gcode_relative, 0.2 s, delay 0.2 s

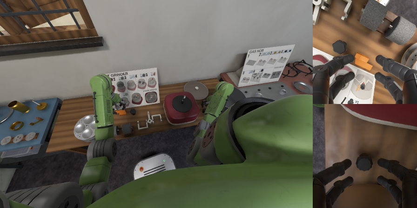R 365 -543 43, 0 0 -100, 100 5 0, 46, tips 18 -31 147, 18 31 147, -18 31 147, -18 -31 147. L 512 119 161, 0 0 -100, -32 95 0, 37, tips 18 26 146, 18 -27 147, -18 -27 147, -18 27 147. Base. Camera 99 -23 785, 50 -16 -85, -31 -95 0

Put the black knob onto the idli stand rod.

T1 G91 G1 X-0.1 Y-0.7 Z-0.4 A0.0 B0.0 C0.0 S44.5
T1 M100 (index) 0.0 -1.1 0.0
T1 M100 (middle) 0.0 -1.6 0.0
T1 M100 (ring) 0.0 1.2 -0.1
T2 G91 G1 X0.0 Y0.0 Z0.0 A0.0 B0.0 C0.0 S37.5
